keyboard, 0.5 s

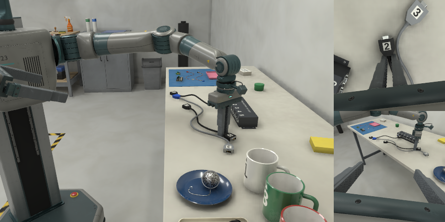R -309 204 681, 57 42 70, 71 16 -68, 128. L 205 472 941, 0 100 0, -82 0 -58, 11. Camera 484, -1 37 93, 100 2 0

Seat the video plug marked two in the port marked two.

R> d17 f9 w9 i3 e1 j3 x40 L> a1 r10 x11
